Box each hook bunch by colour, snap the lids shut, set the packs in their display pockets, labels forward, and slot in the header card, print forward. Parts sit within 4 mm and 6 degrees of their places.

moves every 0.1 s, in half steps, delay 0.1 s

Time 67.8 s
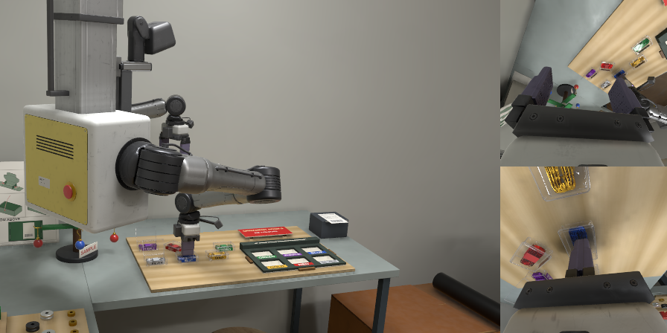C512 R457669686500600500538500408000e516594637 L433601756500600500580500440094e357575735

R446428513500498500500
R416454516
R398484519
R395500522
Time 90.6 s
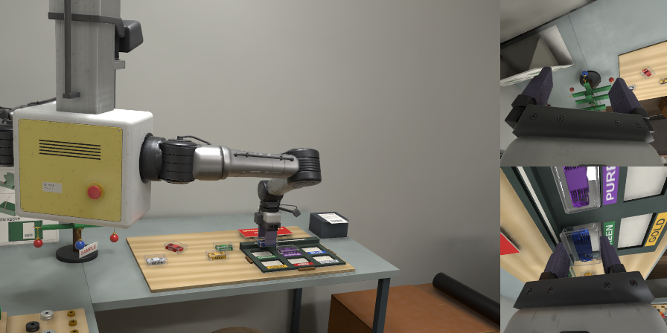C512 R527664712499600500538500408051e543581641 L350601752500600500599500487094e294575696

R612498543
R612500543
R609504540
R593512534
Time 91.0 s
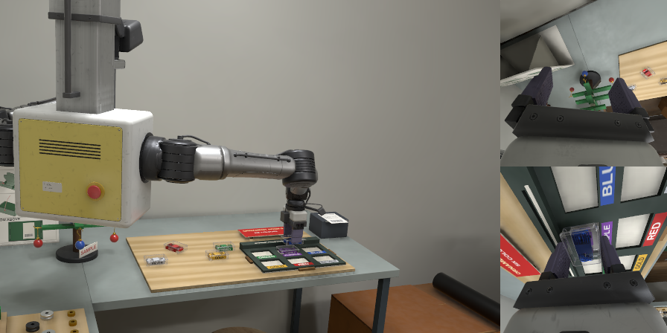C512 R550664721499600500538500408051e539584647 L350601752500600500599500487094e294575696

R574518528
R545518519
hold
hold
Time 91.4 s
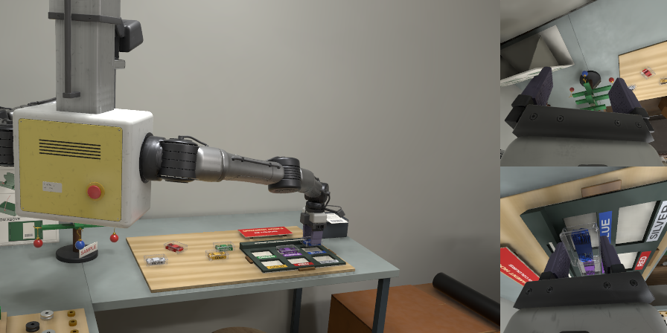C512 R566666727499600500538500408051e530592659 L350601752500600500599500487094e294575696

hold
R501516501502500491500
R500528503506500484500
R496526499
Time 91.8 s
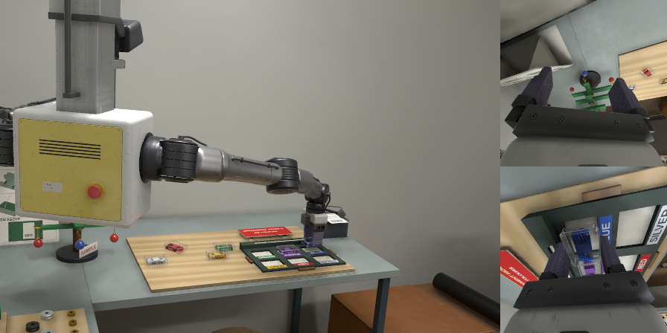C512 R566667727502600501538500408051e530593659 L350601752500600500599500487094e294575696

R494512498
R497510497497500503500
R499514499495500509500
R499516499495500509500
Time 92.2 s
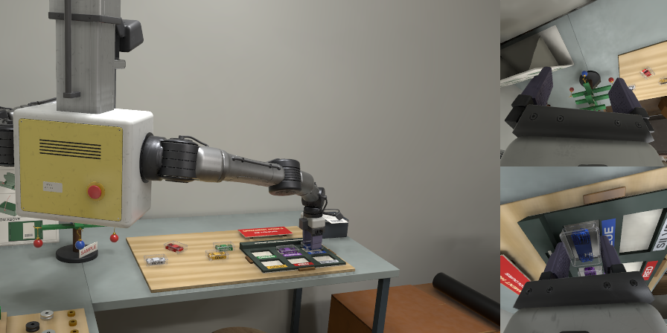C512 R566670727506600503538500408051e531593657 L351601752500600500599500487094e294575696

R499516499496500507500
hold
R497514497
hold
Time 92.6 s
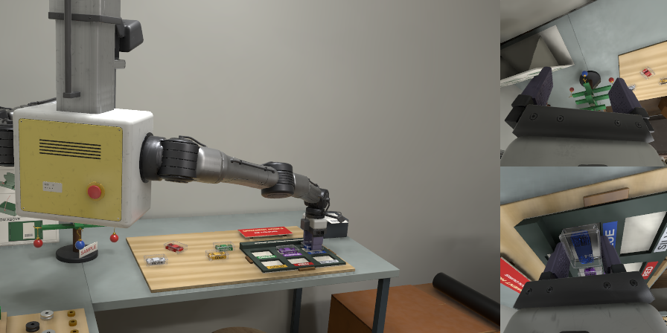C512 R566672727500600501538500408051e526597662 L350601752500600500599500487094e294575696

hold
R496506496
R495502493
R495506493
R498510496
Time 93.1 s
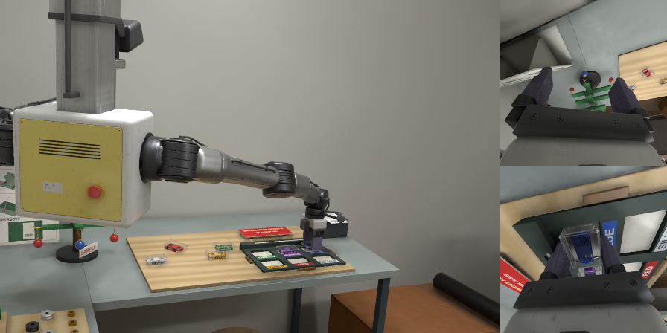C512 R566672727501600500538500408051e527596661 L350601752500600500599500487094e294575696

hold
hold
hold
hold
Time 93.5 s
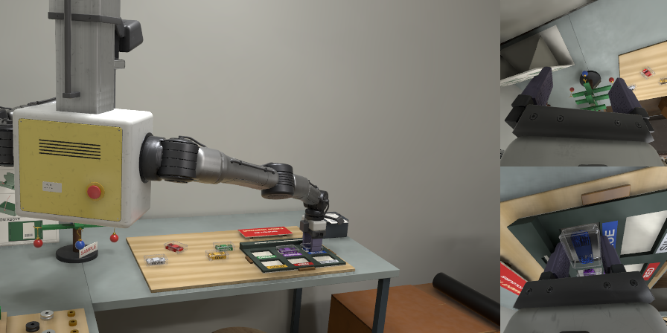C512 R566673727500600500538500408051e526597661 L350601752500600500599500487094e294575696

R500500500
hold
R500500500500500500510
R500500500500500500508
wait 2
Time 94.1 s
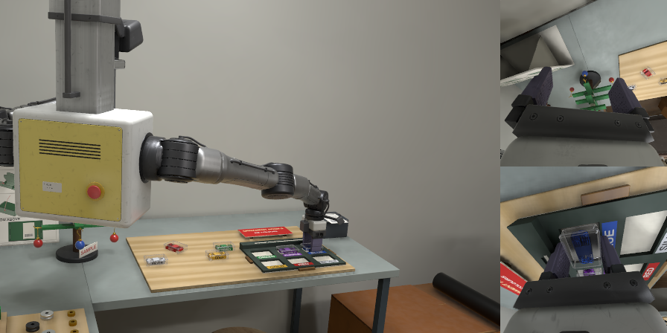C512 R566673726500600500538500408051e526597661 L350601752500600500599500487094e294575696

hold
hold
R500488500
R500466500
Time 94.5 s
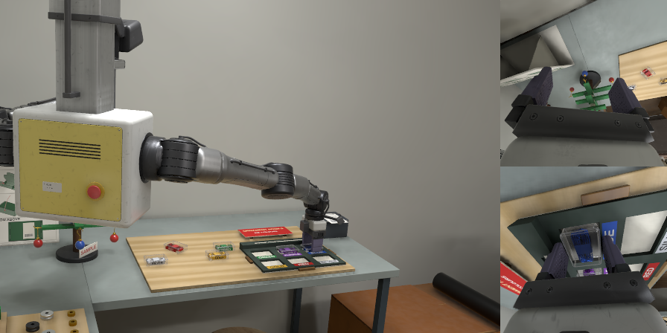C512 R566673726500600500538500408059e526597661 L350601752500600500599500487094e294575696

R486450498500504500500e540448474
R457452494500514500500
R426464487499524501508
R400482483499528501500
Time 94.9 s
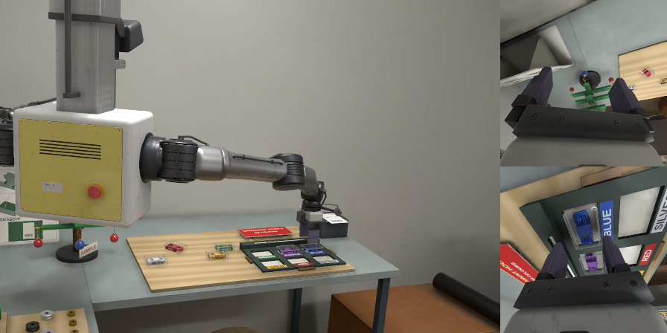C512 R560664726501600501532500405059e533588656 L351601752500600500599500487094e294575696

R387496482499528501500
R383502484500526500500e513478485
R384502485500526500500
R383504484500526500500
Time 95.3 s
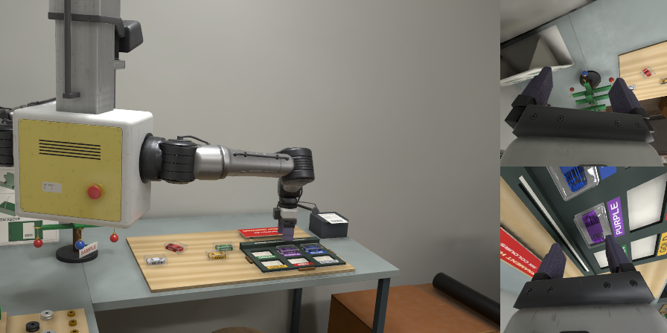C512 R538663722501600500514500401067e539582649 L350601752500600500599500487094e294575696

R383504484499526501500
R383504484499526501500e490492518
R384502485501526501500
R384502485501526501500
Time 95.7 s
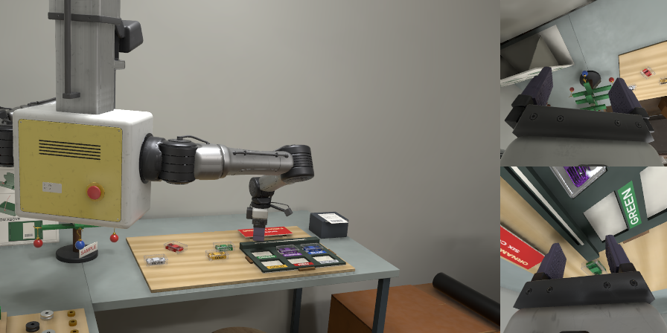C512 R514663719501600500495500400067e538580650 L350601752500600500599500487094e294575696

R384504483499528501500
R384504483499528501500e471500541
R386504484500526500500e468504541
R384502485500526500500e463508545
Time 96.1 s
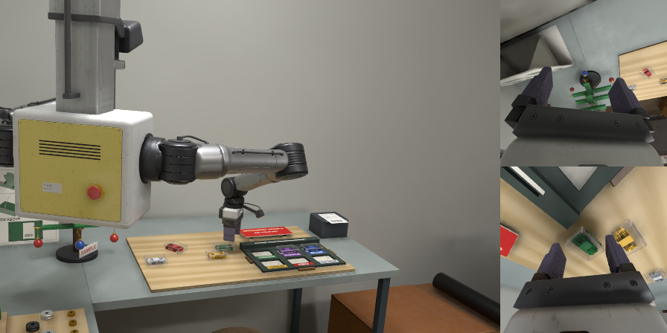C512 R490664716500600500476500403067e534580656 L350601752500600500599500487094e294575696

R383504484500526500500e456512549
R384504483500526500500e451512552
R386504484500526500500e450510550
R386502484499526501500e445512550
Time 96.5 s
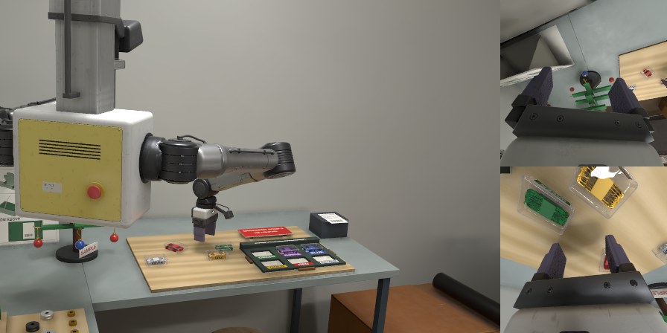C512 R466664712501600500459500409067e525582666 L350601752500600500599500487094e294575696

R394502486499524501500
R416502486500520500500
R444502490500514500500
R474500496
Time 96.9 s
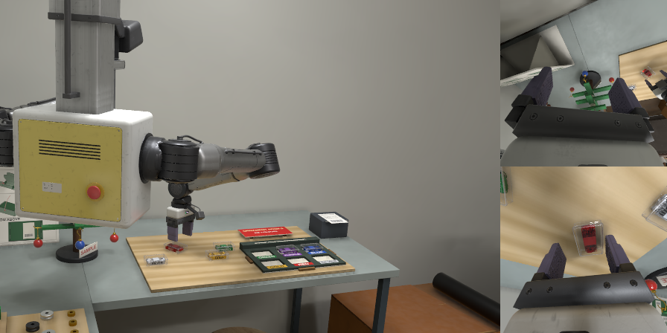C512 R446665709501600500445500416067e514585676 L350601752500600500599500487094e294575696

hold
R501500501
hold
R500508500
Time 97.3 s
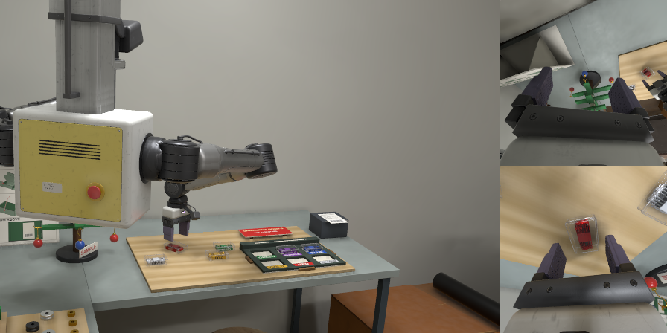C512 R445665709500600500444500417067e512586677 L350601752500600500599500487094e294575696

R500528500
R500544500
R499542499
R500528500
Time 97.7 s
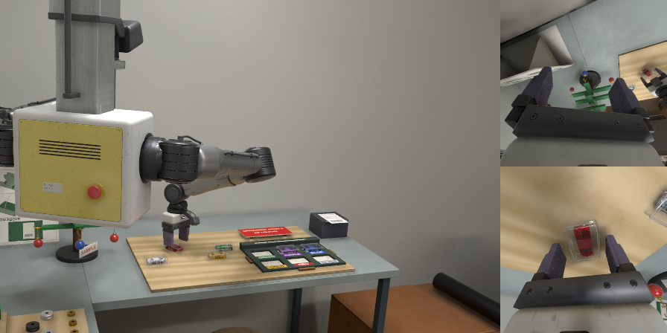C512 R445671709500600499444500417067e511589677 L350601752500600500599500487094e294575696

hold
hold
R499500501501500501481
hold
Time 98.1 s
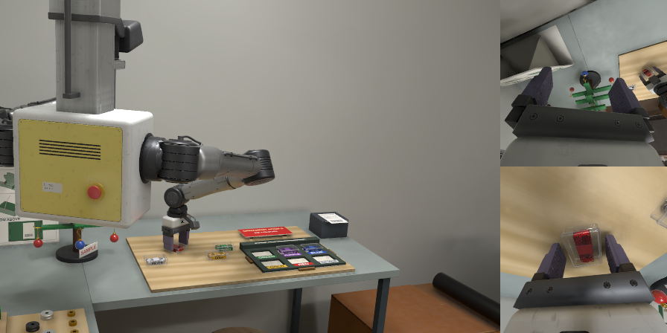C512 R445673709500600500444500417067e510591677 L350601752500600500599500487094e294575696

hold
hold
hold
hold
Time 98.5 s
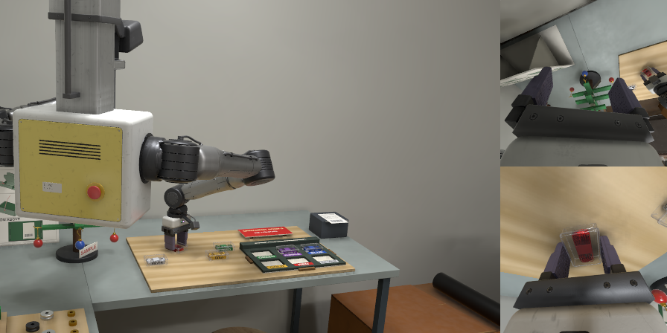C512 R445673709500600500444500417051e510591677 L350601752500600500599500487094e294575696

R501498499
R500482500
R503462500e507472501
R525452499500492500500
R559458494499480499500
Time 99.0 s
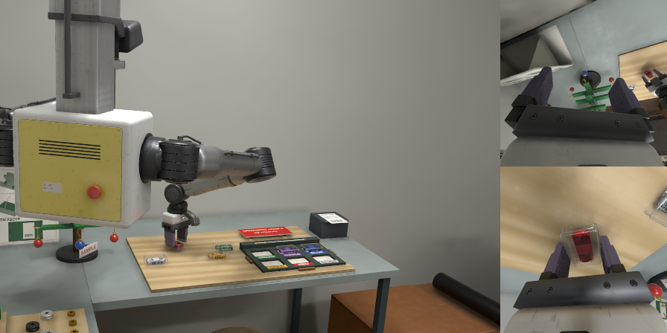C512 R445669709500600500444500417051e511589677 L350601752500600500599500487094e294575696

R590472489499472499500
R605488487500470500500
R611498486500472500500e566480438
R611500486500472500500e563478435
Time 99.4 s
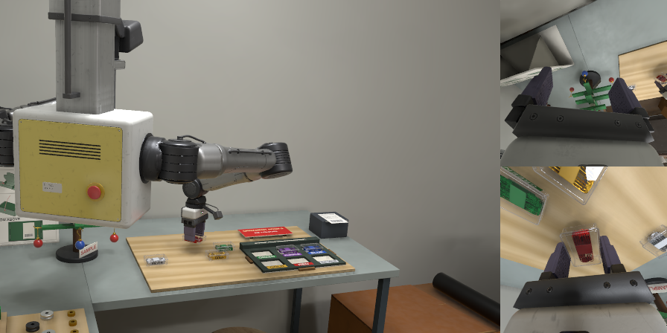C512 R463664707500600500461500408051e523583668 L350601752500600500599500487094e294575696

R611498489500472500500
R613500488499472499500
R611500489500472500500
R610502488500472500500
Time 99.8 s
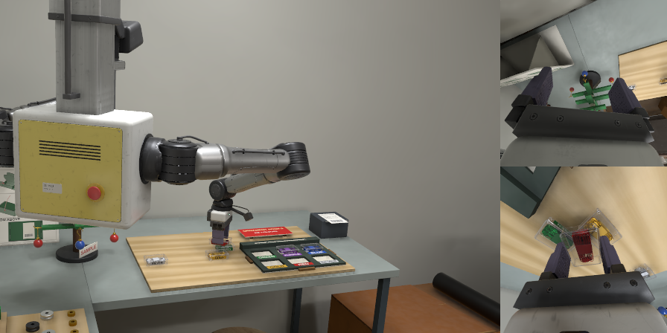C512 R486664705500600500480500402051e535579655 L350601752500600500599500487094e294575696

R610500488500472500500e535490440
R611500486500472500500e531490442
R613500488501472499500e528492442
R613500488501472499500e524494446
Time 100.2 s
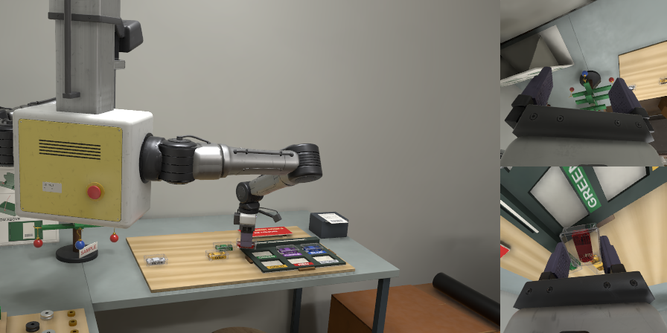C512 R509664702499600500500500400051e543577642 L350601752500600500599500487094e294575696

R610500488500472500500
R610500488499472499500
R611500489499470499500
R610502488500470500500
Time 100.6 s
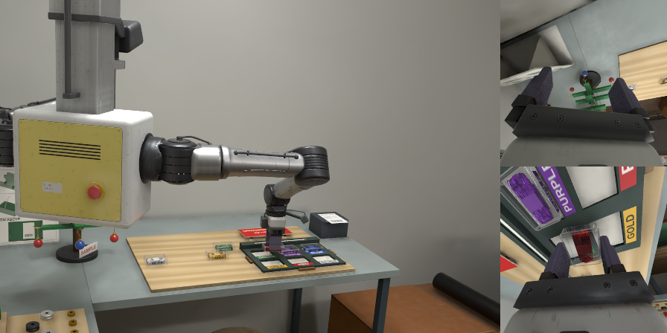C512 R532664700500600500520500402051e547577631 L350601752500600500599500487094e294575696

R597510490500472500500
R580518491501476499500
R547516496501484499500e500504500
R518508498e499498507
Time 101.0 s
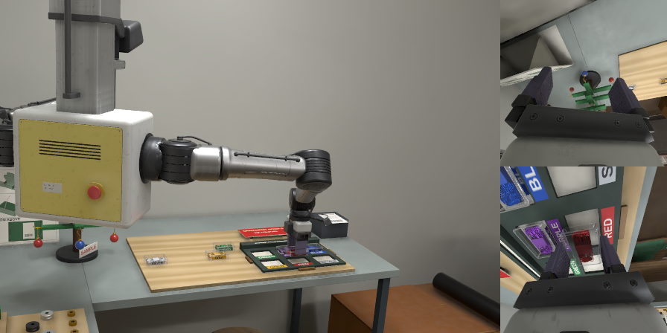C512 R551666698500600500537500407051e549579627 L350601752500600500599500487094e294575696

hold
hold
hold
hold
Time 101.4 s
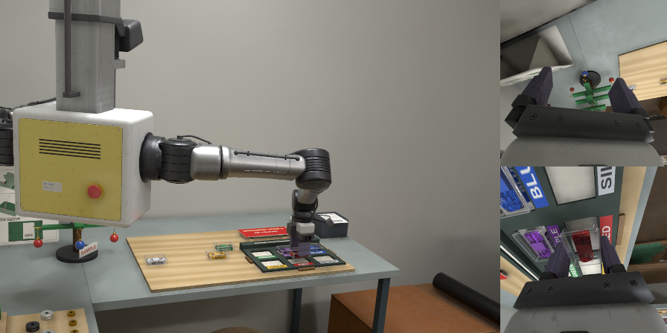C512 R552667698500600500539500408051e548578628 L350601752500600500599500487094e294575696

hold
R499500499
hold
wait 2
R501514501504500493500
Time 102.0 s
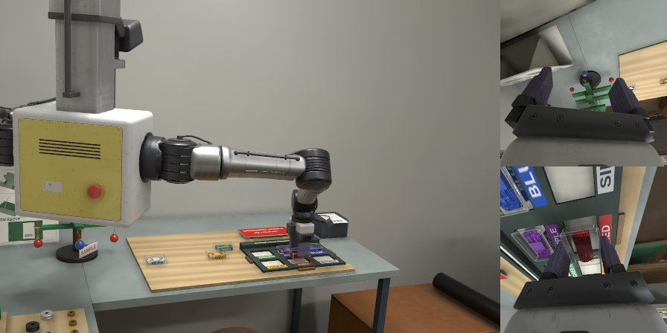C512 R551667697500600500539500408051e548578627 L350601752500600500599500487094e294575696

R503528500505500486500
R497526497505500488500
R494512498
R499506499499500504500
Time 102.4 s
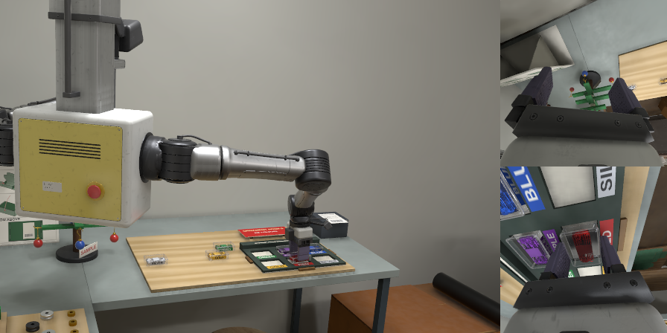C512 R551671697507600503539500408051e548579628 L350601752500600500599500487094e294575696

R501508501495500509500
R501508501496500510500
R501508501498500509500
hold
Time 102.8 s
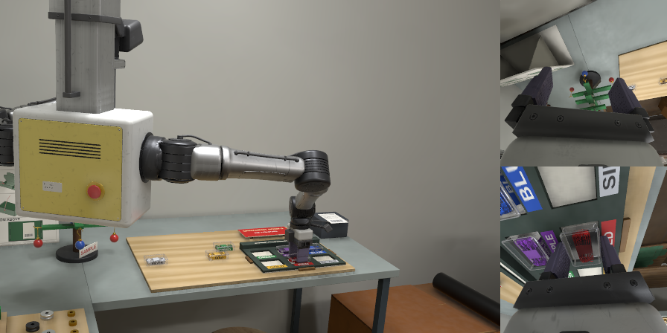C512 R551672697502600501538500408051e548580629 L350601752500600500599500487094e294575696

R501502501499500501500
hold
hold
R499502499500500500510
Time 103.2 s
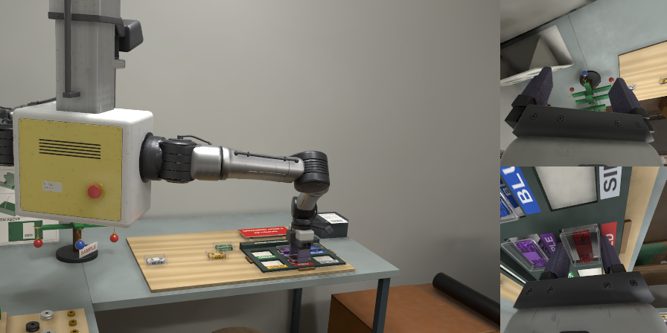C512 R552673697500600500538500408051e548581630 L350601752500600500599500487094e294575696

R499502499500500500508
hold
hold
R500496500
R501476501
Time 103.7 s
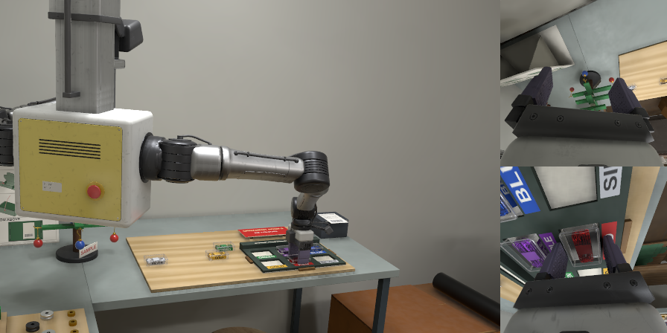C512 R551673697500600500538500408059e548581630 L350601752500600500599500487094e294575696

R496454499
R467448495
R433456488500500500508
R404474484
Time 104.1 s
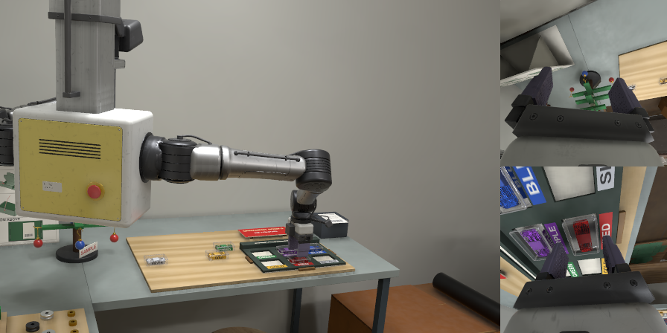C512 R549666697500600500538500408059e549578626 L350601752500600500599500487094e294575696

R393492482e501492499
R388502481e498492511
R388502481
R388502481
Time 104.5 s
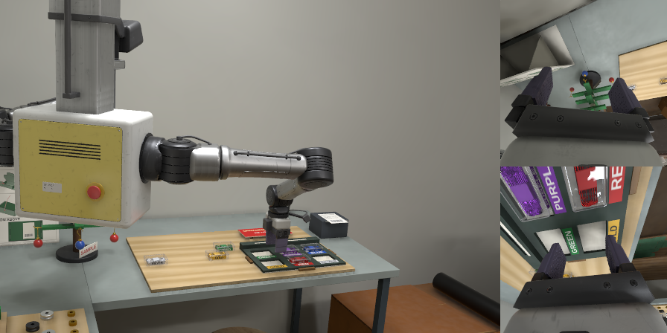C512 R528663693500600501538500408067e549576625 L350601752500600500599500487094e294575696

R388504481
R387504482499498501500
R388504481e480506552
R388502481e477502559
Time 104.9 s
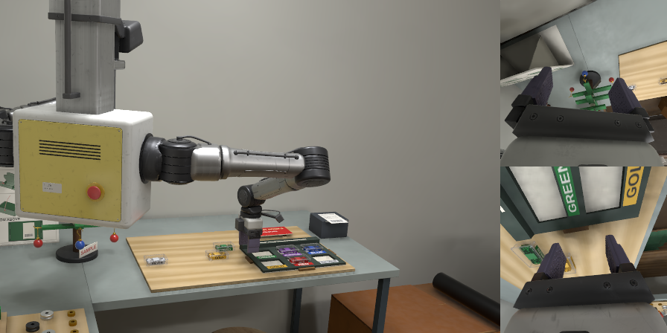C512 R505663689500600500539500408067e547577631 L350601752500600500599500487094e294575696

R387502480500500500500
R387504480
R388504481
R387502482
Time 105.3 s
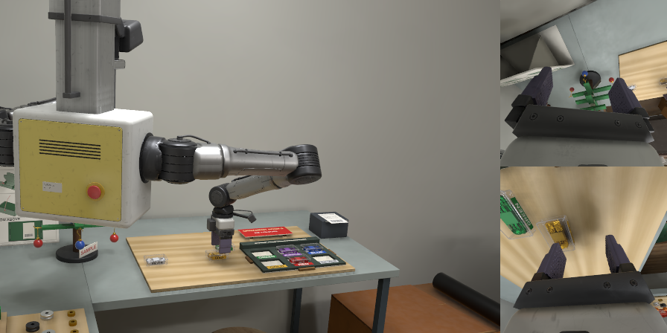C512 R482664685500600500539500408067e542579644 L350601752500600500599500487094e294575696

R387502482
R388504481e435522582
R388504481
R388502481
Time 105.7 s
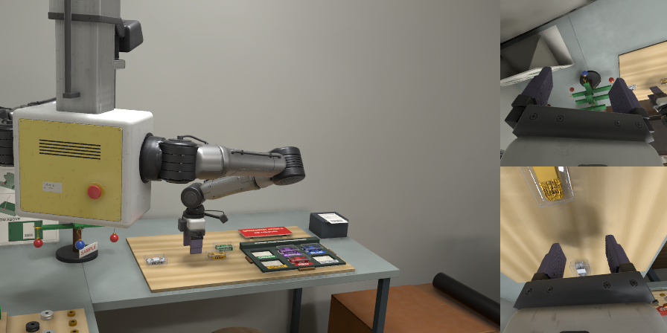C512 R459664681500600500539500408067e530584660 L350601752500600500599500487094e294575696

R391502481
R410502484
R434502490
R466500493
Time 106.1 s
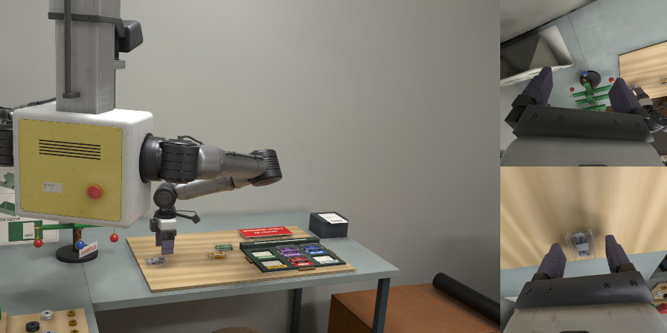C512 R438665677500600500539500408067e514590674 L350601752500600500599500487094e294575696

R489500498
hold
hold
hold
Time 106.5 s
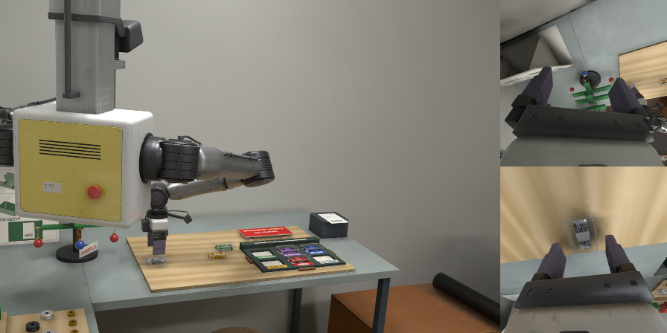C512 R433665677500600500539500408067e510592677 L350601752500600500599500487094e294575696

hold
R501500501
R503500503
hold
hold
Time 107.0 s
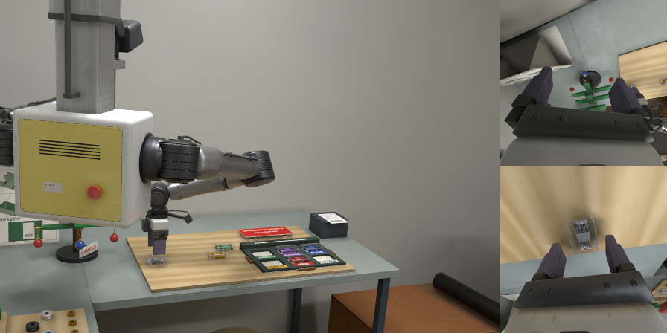C512 R433665677500600500539500408067e510592677 L350601752500600500599500487094e294575696

hold
R500524500
R499544501
R497546500
R497530500
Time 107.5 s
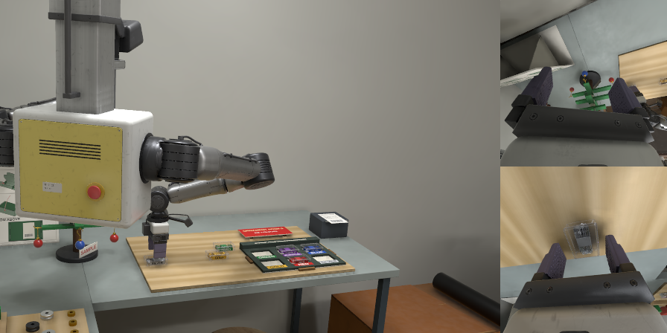C512 R433669677500600500539500408067e510595676 L350601752500600500599500487094e294575696

R500516500
hold
hold
R500500500500500500481
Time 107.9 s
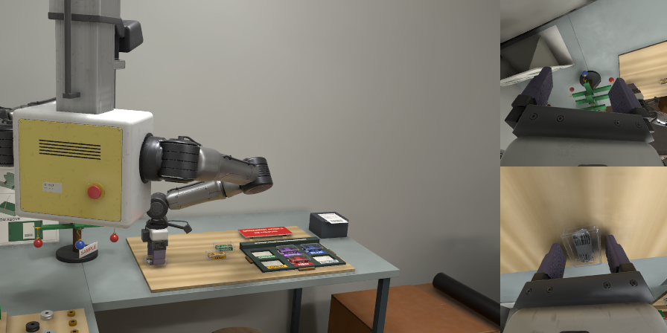C512 R433674677500600500539500408067e509597676 L350601752500600500599500487094e294575696

hold
hold
hold
hold
hold
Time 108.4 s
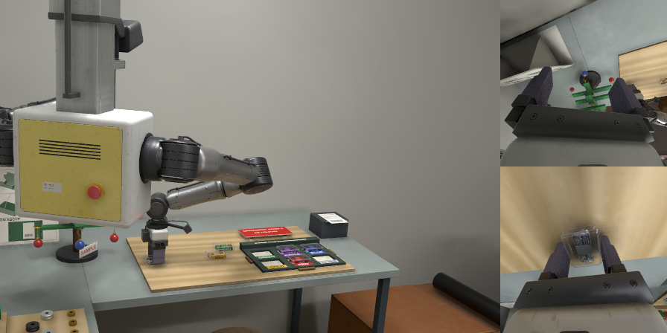C512 R433674677500600500539500408051e509597676 L350601752500600500599500487094e294575696

R500496500
R500478500e500480506
R506460502
R533452508
R567460515
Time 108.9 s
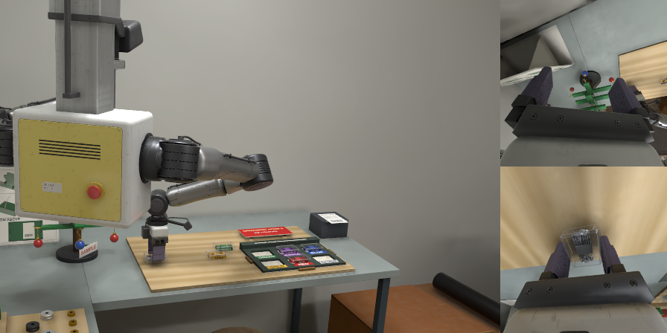C512 R433670677500600500539500408051e510594677 L350601752500600500599500487094e294575696

R594474517
R607490521
R609498522
R610500523
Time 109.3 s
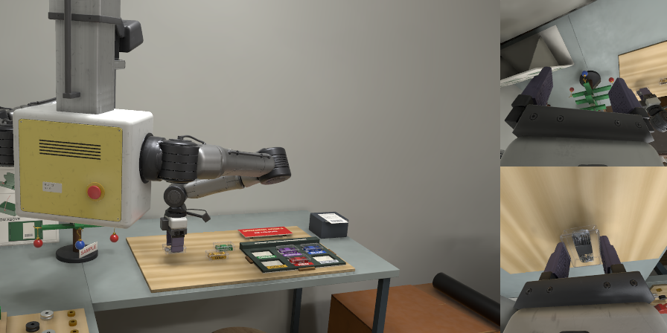C512 R450664681500600500539500408051e524586667 L350601752500600500599500487094e294575696

R610500523e558474429
R612500522e553474429
R610500523e547480429
R610500523e539480435
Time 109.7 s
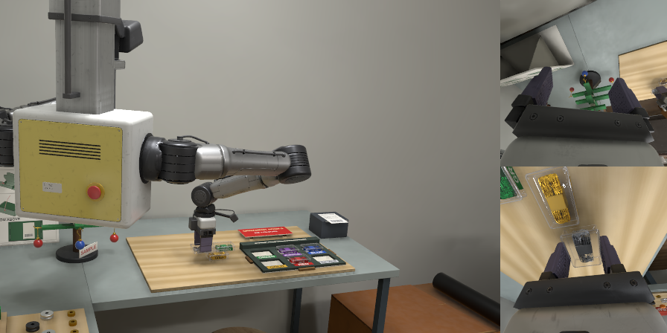C512 R473664686500600500539500408051e537581651 L350601752500600500599500487094e294575696

R610500523e532484440
R609500525
R610500523
R610500523
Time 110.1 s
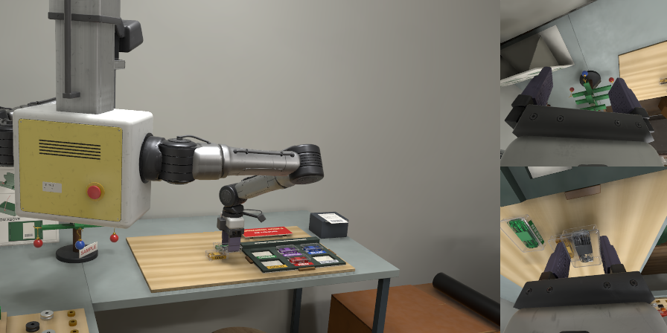C512 R496664691500600500539500408051e544578639 L350601752500600500599500487094e294575696

R610500523
R610500523
R610500523e507492480
R610500523
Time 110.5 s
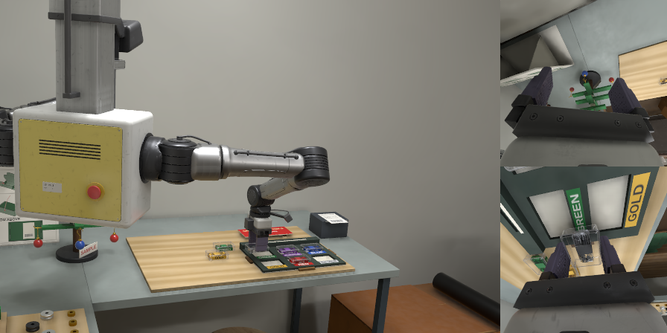C512 R519664695500600500539500408051e548577631 L350601752500600500599500487094e294575696

R610498523
R609500522
R609500522
R610500523
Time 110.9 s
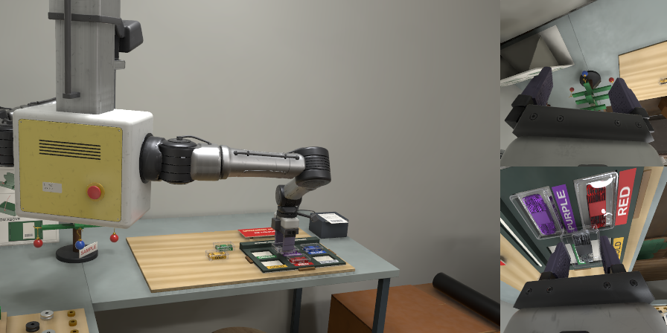C512 R541664700500600500539500408051e548577629 L350601752500600500599500487094e294575696

R610500523e489508530
R608502524
R595512523
R576520517
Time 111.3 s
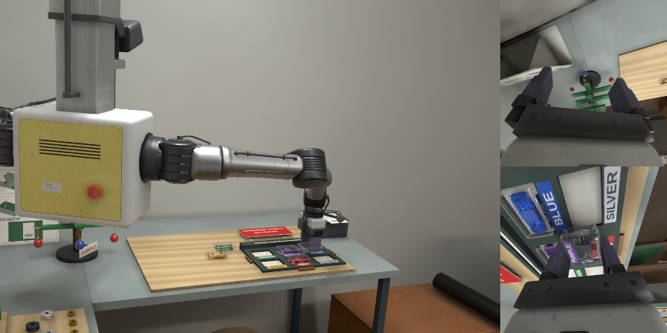C512 R564664705500600500539500408051e546580635 L350601752500600500599500487094e294575696

R542516510
hold
R500502500
hold
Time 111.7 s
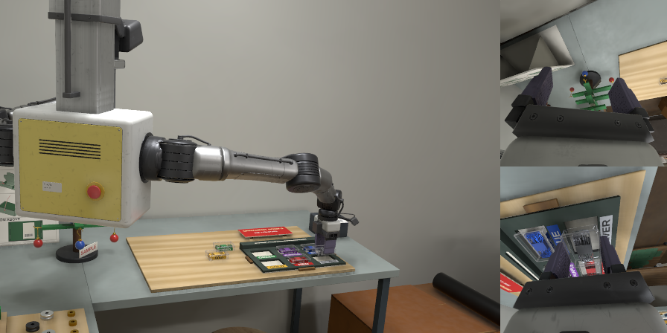C512 R574667707500600500539500408051e543584641 L350601752500600500599500487094e294575696

hold
R499500501
hold
R499500501
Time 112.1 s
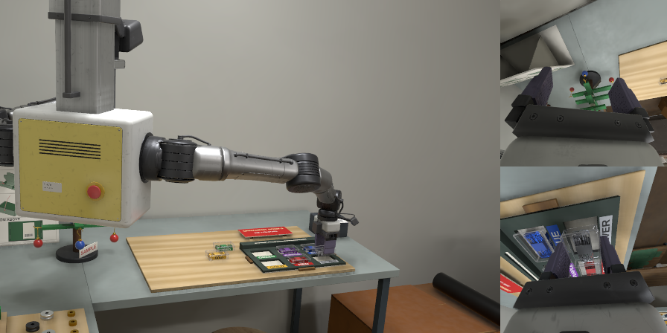C512 R574667707500600500539500408051e543584641 L350601752500600500599500487094e294575696

R499500501
hold
hold
hold
R501516501504502493500
